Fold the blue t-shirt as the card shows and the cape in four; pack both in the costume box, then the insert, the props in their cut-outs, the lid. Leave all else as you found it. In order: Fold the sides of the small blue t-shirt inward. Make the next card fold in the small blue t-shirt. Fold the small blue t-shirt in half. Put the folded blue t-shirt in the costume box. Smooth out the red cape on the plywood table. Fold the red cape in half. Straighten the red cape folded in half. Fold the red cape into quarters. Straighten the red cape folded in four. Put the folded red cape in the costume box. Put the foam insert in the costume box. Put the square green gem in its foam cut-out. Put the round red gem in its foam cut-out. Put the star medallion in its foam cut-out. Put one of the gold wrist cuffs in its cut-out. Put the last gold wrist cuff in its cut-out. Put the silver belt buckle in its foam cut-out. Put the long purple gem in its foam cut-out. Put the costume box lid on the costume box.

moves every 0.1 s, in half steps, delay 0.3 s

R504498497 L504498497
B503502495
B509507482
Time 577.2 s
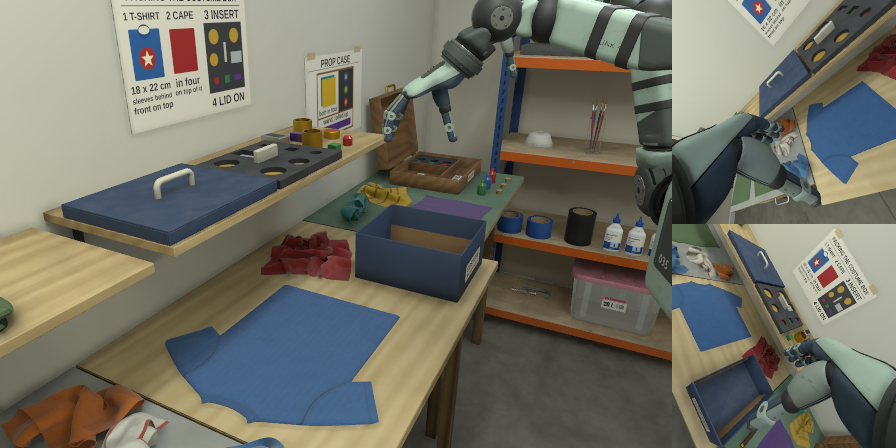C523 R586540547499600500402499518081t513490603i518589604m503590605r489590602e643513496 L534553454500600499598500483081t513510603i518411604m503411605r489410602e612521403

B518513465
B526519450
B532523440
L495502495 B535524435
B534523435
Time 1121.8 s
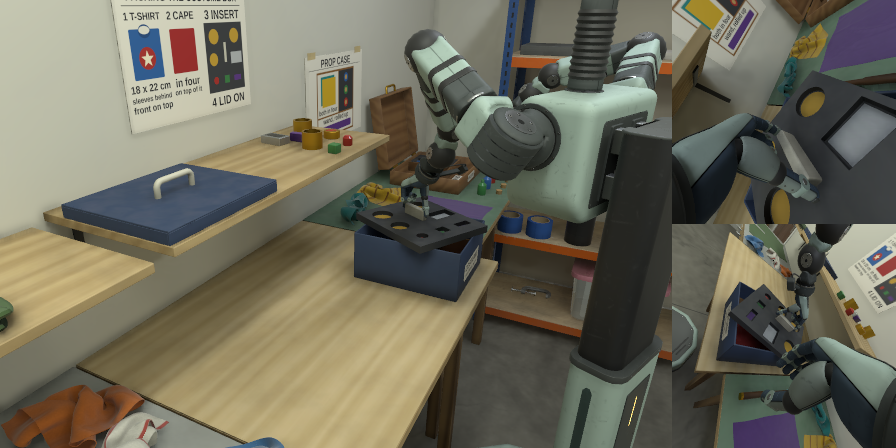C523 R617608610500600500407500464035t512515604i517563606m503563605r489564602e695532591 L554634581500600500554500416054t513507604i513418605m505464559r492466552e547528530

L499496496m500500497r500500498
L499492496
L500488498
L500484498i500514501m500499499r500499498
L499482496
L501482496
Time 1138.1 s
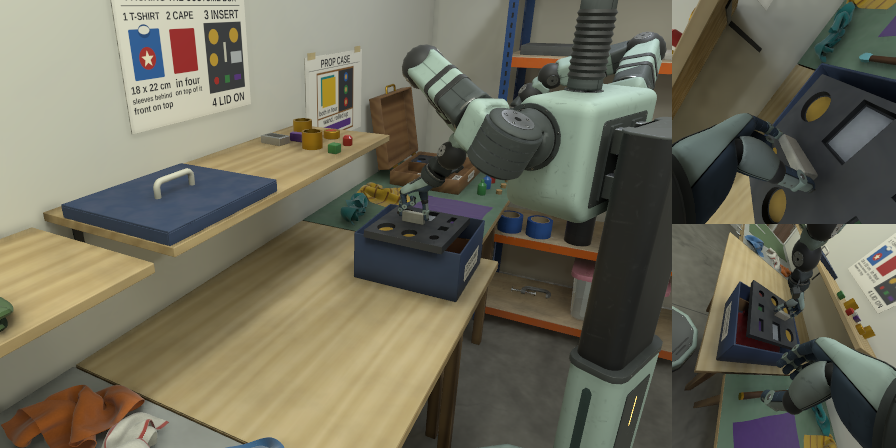C523 R617608610500600500407500464035t512515604i517563606m503563605r489564602e695532591 L552634573501600499587499451041t512498606i512428607m505463553r492463546e547536533

L506498507
L506498507
L505498505
L505498505
L506498507500498500500
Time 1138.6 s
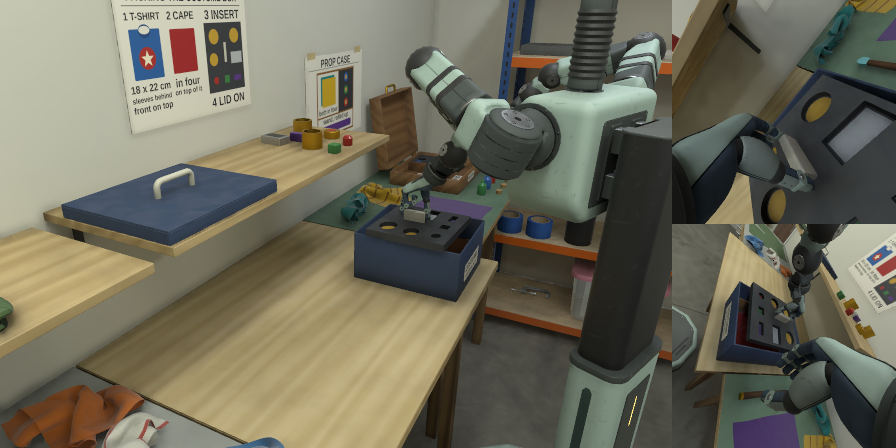C523 R617608610500600500407500464035t512515604i517563606m503563605r489564602e695532591 L553635576501600500588499452041t512498606i512428607m505463553r492463546e549536534

L505498505
hold
hold
L500498498
hold
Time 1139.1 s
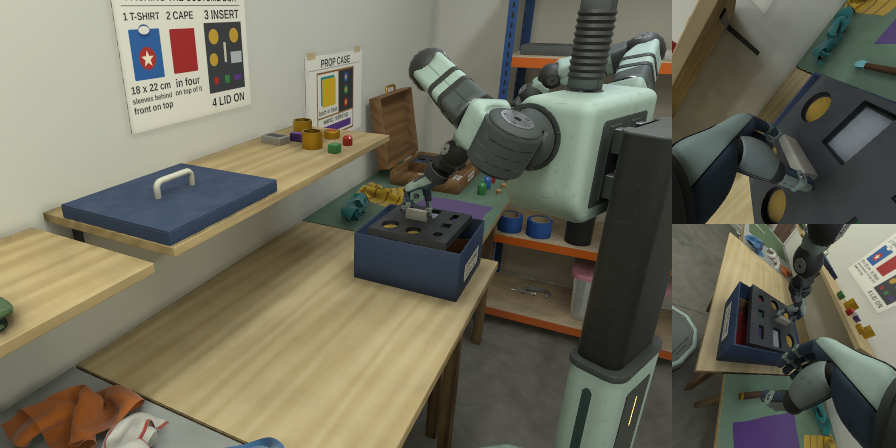C523 R617608610500600500407500464035t512515604i517563606m503563605r489564602e695532591 L555635578501600500588499453041t512498606i512428607m505463553r492463546e550537535

L500500498
L500504500
L502506500
L502506498
L500506498
hold
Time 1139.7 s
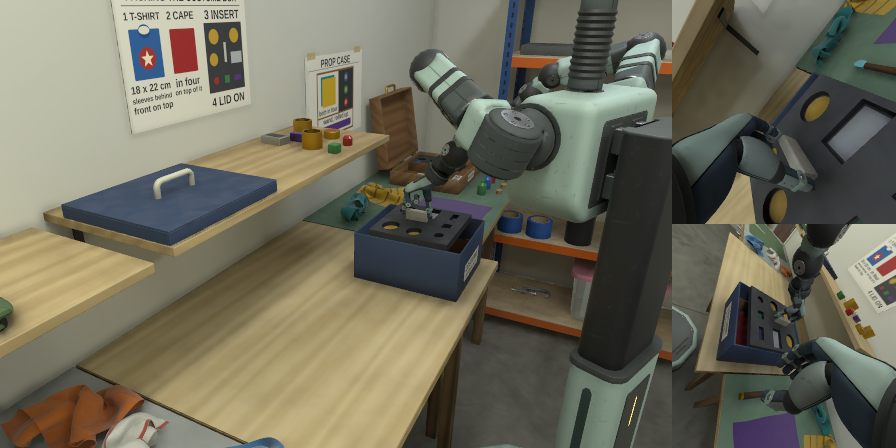C523 R617608610500600500407500464035t512515604i517563606m503563605r489564602e695532591 L555636578501600500588499453041t512499606i512428606m505463553r492463546e551538536

L502500500
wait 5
L501498496
L499498494
hold
L499500496
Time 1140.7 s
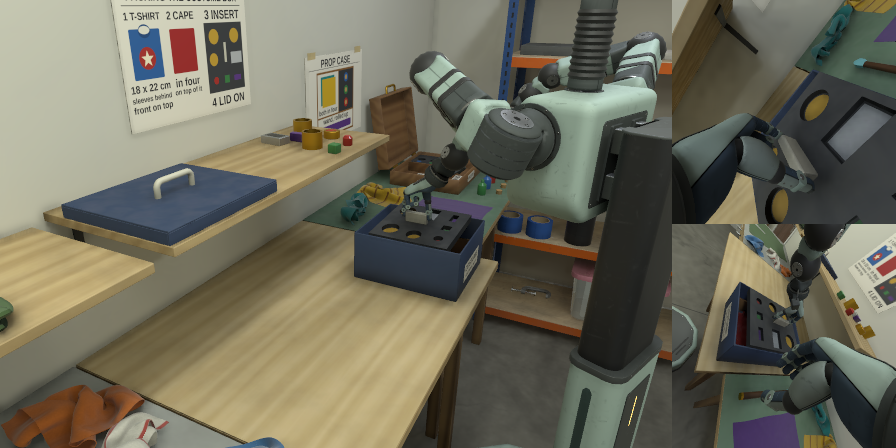C523 R617608610500600500407500464035t512515604i517563606m503563605r489564602e695532591 L555637578500600500588499453041t512499606i512428606m505463553r492463546e551539536

hold
L499502496
L499504496
L500506498
L502508498
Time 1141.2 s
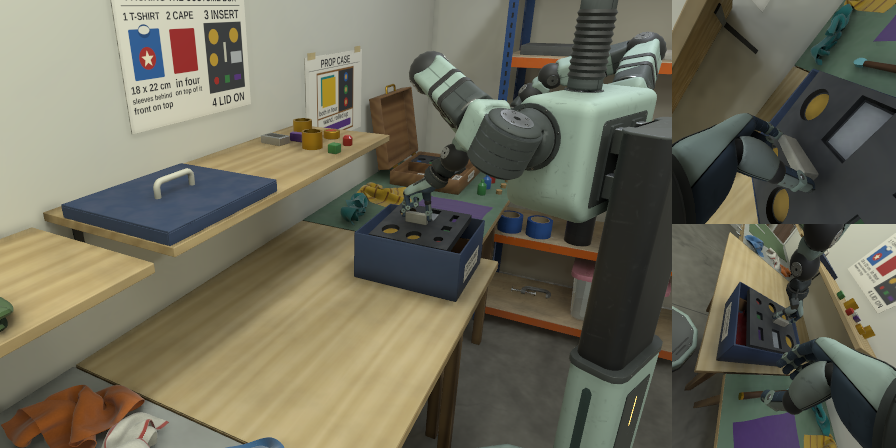C523 R617608610500600500407500464035t512515604i517563606m503563605r489564602e695532591 L555637578501600500588499453041t512499606i512428607m505463553r492463546e551539536

L502508498
L500508498
L502510500
L502510500
L502510498
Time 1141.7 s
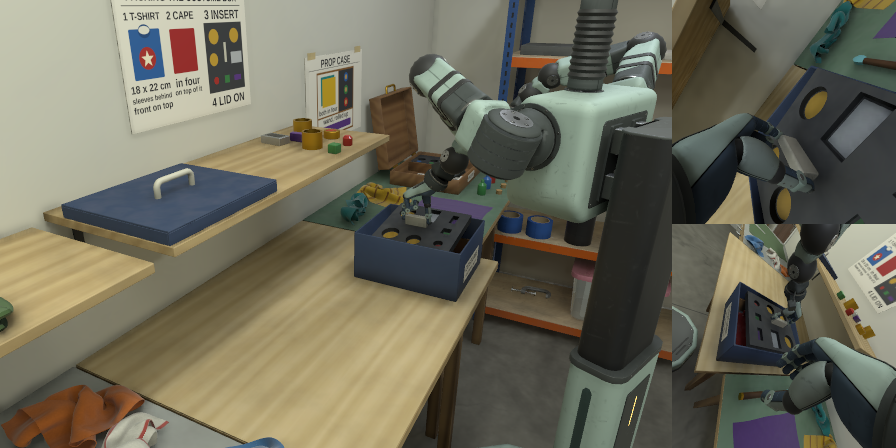C523 R617608610500600500407500464035t512515604i517563606m503563605r489564602e695532591 L555639578501600500588499453041t511499606i512428607m505463553r492463546e551541537

L500510498
L500508498t503492501
hold
hold
hold
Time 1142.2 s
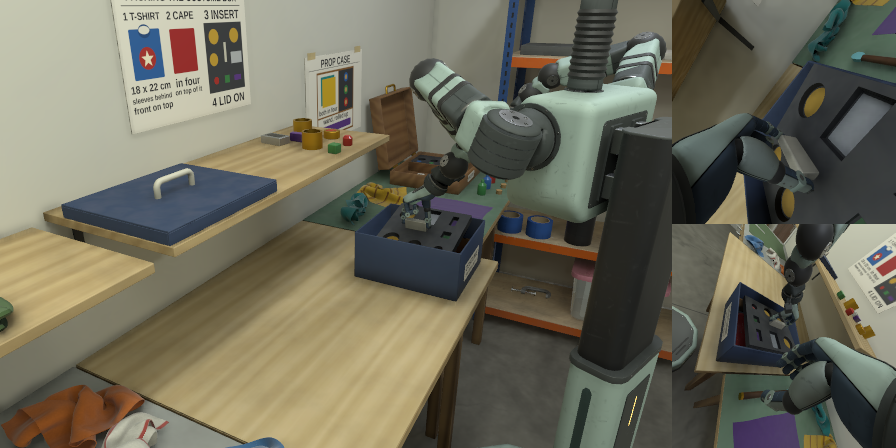C523 R617608610500600500407500464035t512515604i517563606m503563605r489564602e695532591 L555642578501600500588499453041t511499606i512428607m505463553r492463546e551543537

L499496496
L499494494
L499494494
L499494494
L499496496498498500500
L499496496495498503500
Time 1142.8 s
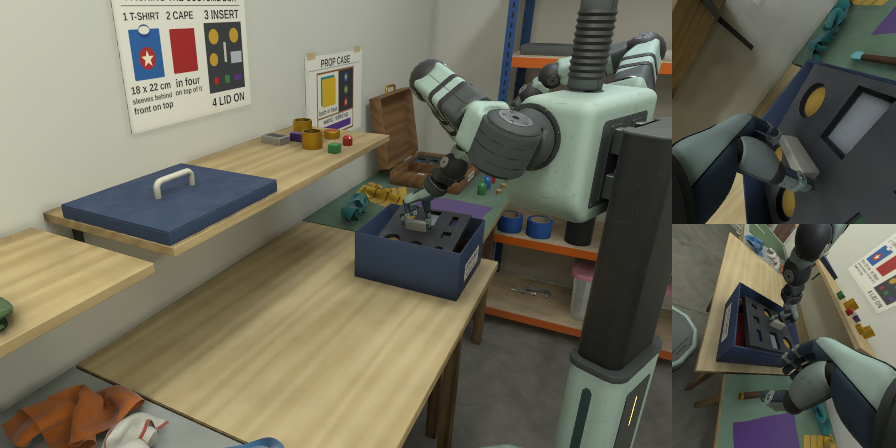C523 R617608610500600500407500464035t512515604i517563606m503563605r489564602e695532591 L555643578501600500588499453041t512498606i513428607m505463553r492463546e551543537

L500498498495500503500
L500498500495500503500
L500500500495500503500
L502500498495500503500
hold
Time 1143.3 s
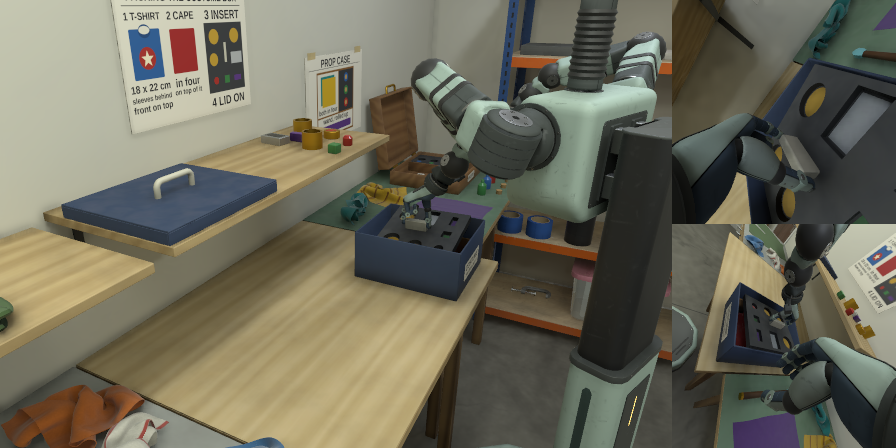C523 R617608610500600500407500464035t512515604i517563606m503563605r489564602e695532591 L554642577499600497588499453041t513498606i513428607m505463553r492463546e553543538

L502498498
hold
hold
L499498496
L499498494
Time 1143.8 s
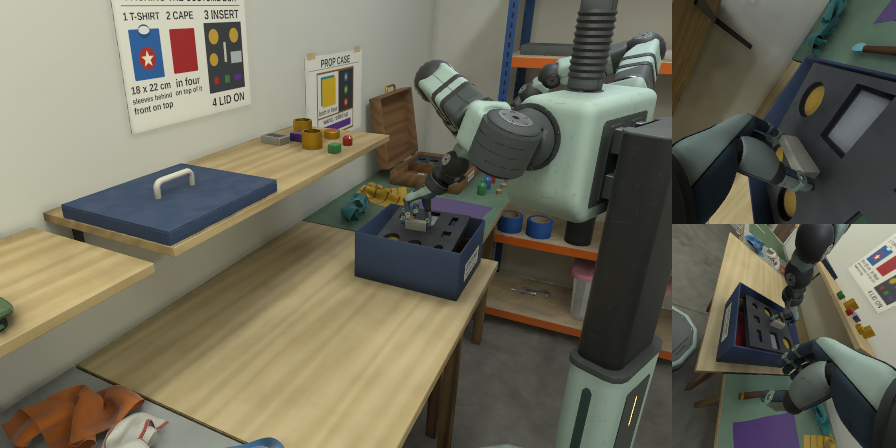C523 R617608610500600500407500464035t512515604i517563606m503563605r489564602e695532591 L555642578497600493588499453040t512498606i513428607m505463553r492463546e554543538

L499498494
L497498495500502500500
hold
L497500495
L499502496
L499504496
L499506496
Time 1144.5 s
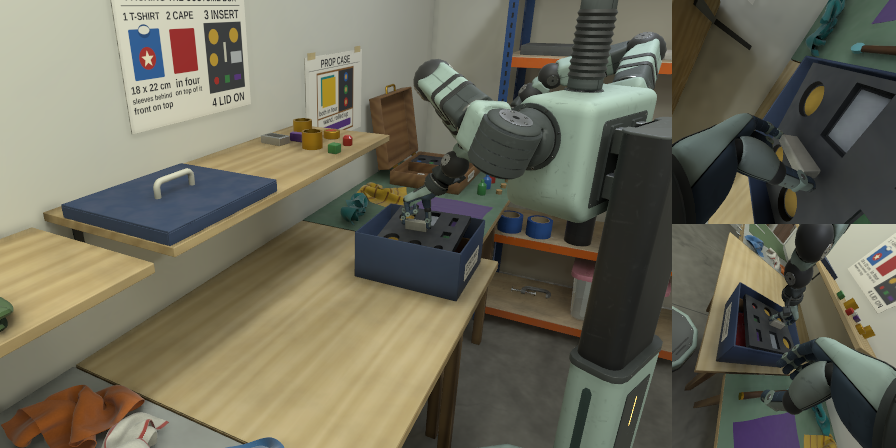C523 R617608610500600500407500464035t512515604i517563606m503563605r489564602e695532591 L554642577497600493588499452041t513498606i513428607m505463553r492463546e553543538

L499508496
L497510496
L499510496
hold
hold
